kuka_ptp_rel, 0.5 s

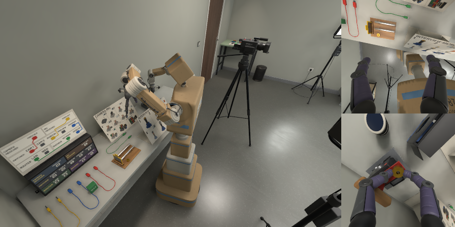R joints 91 39 -111 60 -72 10 -5, 464 -413 997, 0 0 -100, -48 88 0, 19, tips 0 -18 145, 0 17 145. L joints 143 17 -113 93 -84 49 -112, 365 192 1312, 0 0 -100, 0 -100 0, 126, tips 0 75 146, 0 -74 147. Torso joints 652. Base. Camera -214 1035 2033, 24 -74 -63, -95 -30 0

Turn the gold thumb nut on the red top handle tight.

R: PTP_REL {A1 0.41, A2 0.33, A3 -0.64, A4 1.12, A5 0.45, A6 -0.09, A7 64.99}
R: GRIP(4.3)
L: PTP_REL {A1 0.18, A2 0.10, A3 0.06, A4 0.09, A5 -0.12, A6 0.10, A7 -0.05}
SET_torso({t1 -0.8})
